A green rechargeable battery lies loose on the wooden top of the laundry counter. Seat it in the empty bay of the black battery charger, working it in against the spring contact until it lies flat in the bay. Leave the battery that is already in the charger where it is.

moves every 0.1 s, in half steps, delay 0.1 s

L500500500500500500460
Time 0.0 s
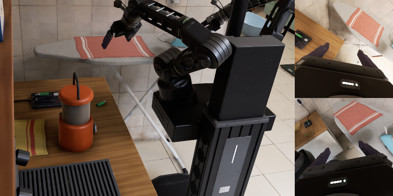C532 R571670684425566500508509599110e657588617 L480658608469578554579489560110e563618515

L496502491496504501460
L489504477486512505460
L479518456475524509500
L470538433463538510460
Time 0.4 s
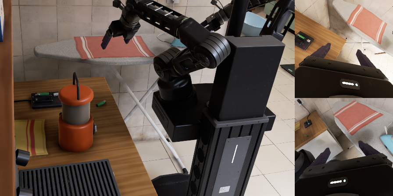C532 R571670684425566500508509599110e657588617 L478660603472582549585498553092e560618514

L466558424458552511460
L468574427457558508460
L474584434460562505464e442484501
L479590442465566500500e444474510
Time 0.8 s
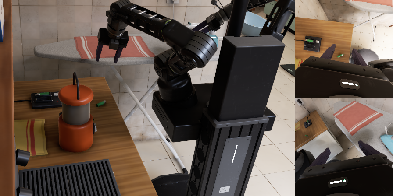C532 R571670684425566500508509599110e657588617 L471675587485593532599513509056e547616512

L483594451472570496500e436478510
L489598458477572493500e430472519
L493590468484566490500e429476520
L497576479492556490500
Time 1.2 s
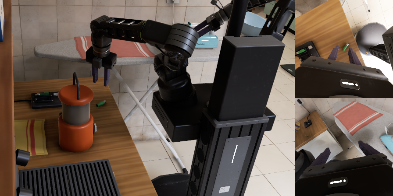C532 R571670684425566500508509599110e657588617 L469696578505598520590505456038e532611515

L499558487496542493500
L500536492497526497500
L501516496499512498500
L502506499500504500500
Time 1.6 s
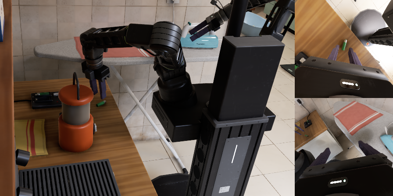C532 R571670684425566500508509599110e657589617 L468705576513598516578500437038e523612516

hold
L500498500500500500500
L500498502
hold
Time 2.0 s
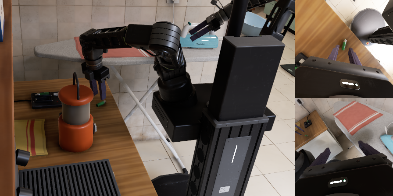C532 R571670684425566500508509599110e657589617 L468705576513598516577500437038e523612516

hold
hold
L502508500
L502520500
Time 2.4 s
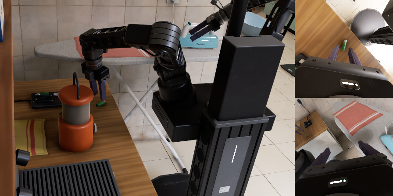C532 R571670684425566500508509599110e657589617 L468706576513598516577500437038e522612516

L502530500500502500500
L504536501
L502534500
L502526500500500502463
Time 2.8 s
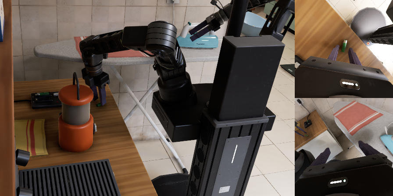C532 R571670684425566500508509599110e657589617 L469714576514598516577499436038e519612517

L500518500
L500510500
hold
hold
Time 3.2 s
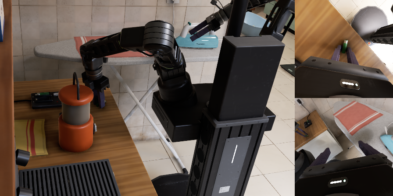C532 R571670684425566500508509599110e657589617 L469716576513598516577500436016e518612517

hold
hold
L502496500
L500488500500498500500
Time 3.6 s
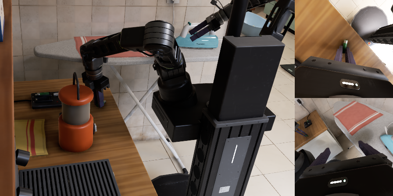C532 R571670684425566500508509599110e657589617 L469716576513598516577500436013e518612517

L494474499498488501500
L488462499495472505500
L476458498492452508500e529474517
L466458496489436510500e525466526
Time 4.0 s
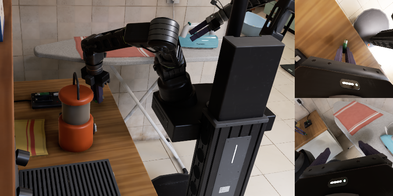C532 R571671684425566500508509599110e657589617 L466709576506599514589501454013e523608519

L458460496491430510500
L452466495494428509500
L448474494496428507500
L446478495498428508500
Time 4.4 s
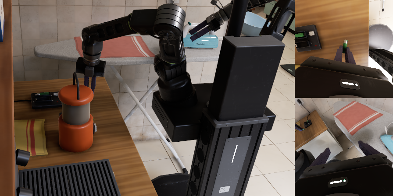C532 R571670684425566500508509599110e657588617 L455701574493599508600506508013e525600528

L446480495501428506500
L446484495503430505500
L444488495503430503500
L444490495504430501500
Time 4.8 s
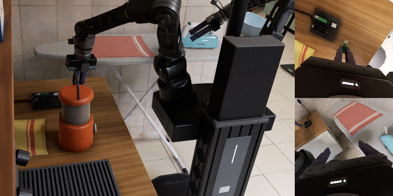C532 R571670684425566500508509599110e657588617 L443698573487599503580508559013e521593540

L444494495506430501500
L446498494506430499500
L448500494507430497500
L448502496505430495500
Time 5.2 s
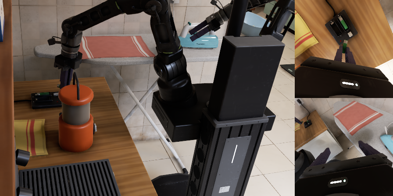C532 R571670684425566500508509599110e657588617 L430698572488599501537504593013e511590554

L448506494506432493500
L452510495504434491500
L460512497504442491500
L467514499502452492500
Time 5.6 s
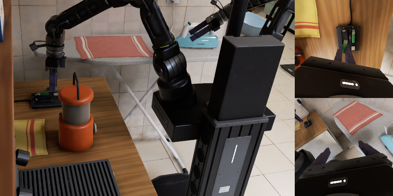C532 R570671684425566500508509599110e657588617 L419700571495600499488500599013e498594575

L480512497501468494500
L492508498501482496500
L499502498
L500500500500498500500
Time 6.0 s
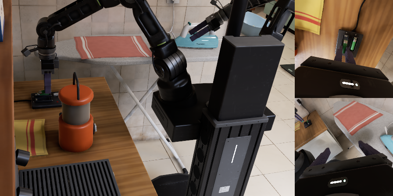C532 R570671684425566500508509599110e657588617 L416702571499600499471500596013e492597582

hold
L502498499
hold
hold
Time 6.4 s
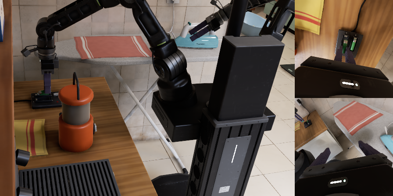C532 R570671684425566500508509599110e657588617 L416702571499600499471500596013e492598582

hold
hold
L504498499
L504496499
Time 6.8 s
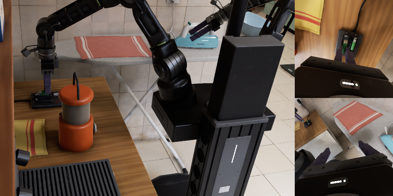C532 R570671684425566500508509599110e657588617 L416702571499600499471500596013e493597582

hold
L502498499
hold
hold
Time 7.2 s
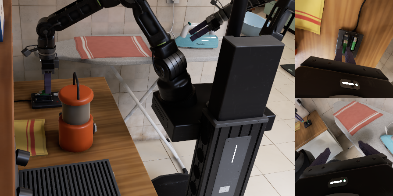C532 R570671684425566500508509599110e657588617 L416702571499600499471500596013e493597582

L499506498502498500500
L497514495
L497522497e488512518
L499526498
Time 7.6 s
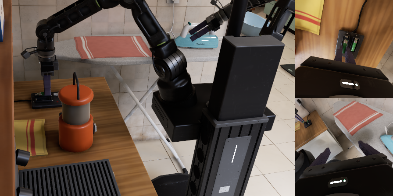C532 R570671684425566500508509599110e657588617 L416705570499600500470500595013e491599584

L500522498
L500514498
L500506500500500502500
L498500500
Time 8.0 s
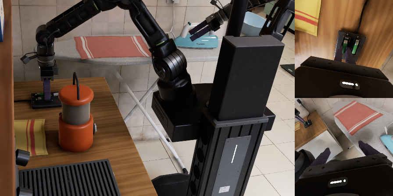C532 R570671684425566500508509599110e657589617 L415709570498600500470500595013e489601585

L497500497
L499502498500500500510
L500500498500500500507
hold
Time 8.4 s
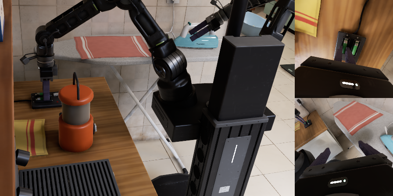C532 R570671684425566500508509599110e657589617 L415710570498600500470500595013e488601586

hold
L500496500
L500490500
L500484498
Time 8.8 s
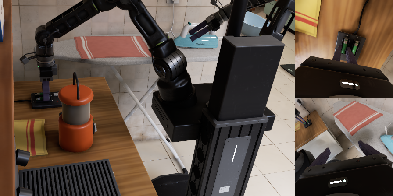C532 R570671684425566500508509599110e657589617 L414709570498600500470500595020e488601585

L499482498
L495484497
L497490497
hold
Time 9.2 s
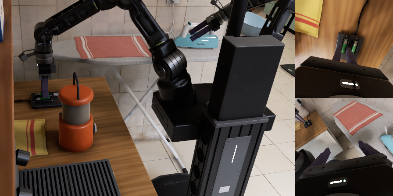C532 R570671684425566500508509599110e657589617 L413706570498600500470500595020e489601585

hold
L502498499500500500480
hold
hold
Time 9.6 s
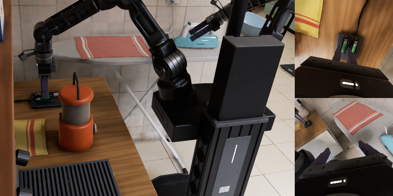C532 R570671684425566500508509599110e657589617 L413706570498600500470500595014e489601585

L502498500
hold
hold
hold
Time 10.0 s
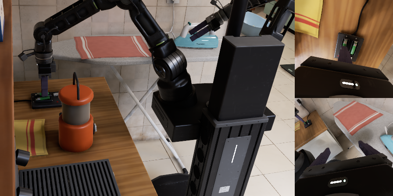C532 R570671684425566500508509599110e657589617 L413706570498600500470500595000e489601585

hold
L502504499
L502510499
L500512498
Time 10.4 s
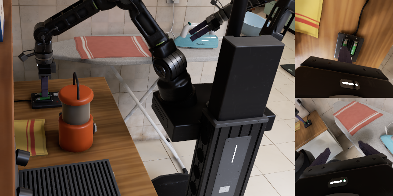C532 R570671684425566500508509599110e657589617 L413707570499600500470500595000e488601585

L500512500
L502510500
L502506500
hold
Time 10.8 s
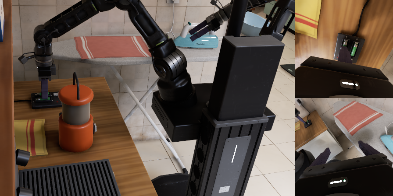C532 R571670684425566500508509599110e657588617 L413709570498600500470500595000e487602586

hold
hold
L502492499501500504500
L502474499500500510540
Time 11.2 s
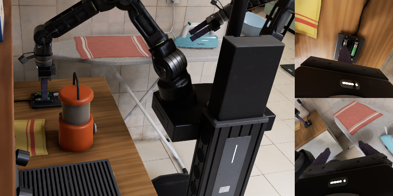C532 R570671684425566500508509599110e657589617 L413709570497600500470499595000e488601585

L506444499498500516540
L515424499499500520540
L525430500499500520540
L527444500500500518540e573484353
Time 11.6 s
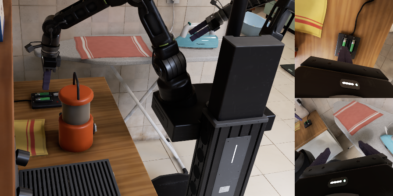C532 R571671685425566500508509599110e657588617 L416695570483599499470496595009e504591566

L521458499501500515540
L513470497500498510540
L508486502499500504540
L504494501498500500540
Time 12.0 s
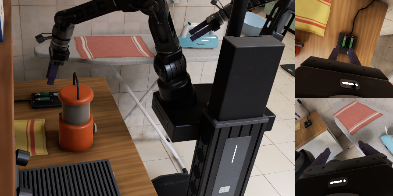C532 R571670684425566500508509599110e657589617 L419689570475597499471493595045e512591551

L502498499500500500540
L500500498500500500540
L500498500500500500540
L502498500500500500539
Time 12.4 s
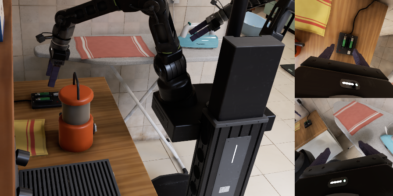C532 R570670684425566500508509599110e657589617 L419689570475597499470493595081e512591551

hold
hold
hold
hold
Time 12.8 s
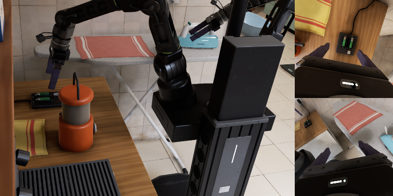C532 R571670684425566500508509599110e657589617 L419689570475597499470493595110e512591551

hold
hold
hold
hold
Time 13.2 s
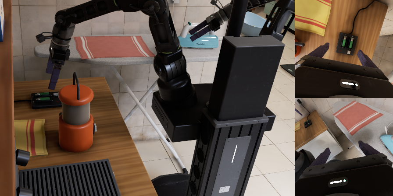C532 R571670684425566500508509599110e657589617 L419689570475597499470493595110e512591551

hold
hold
hold
hold
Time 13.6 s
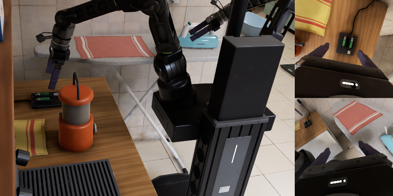C532 R571670684425566500508509599110e657589617 L419689570475597499470493595110e512591551

hold
hold
hold
hold
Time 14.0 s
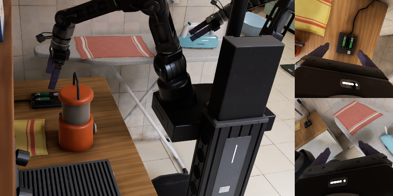C532 R571670684425566500508509599110e657589617 L419689570475597499470493595110e512591551

done
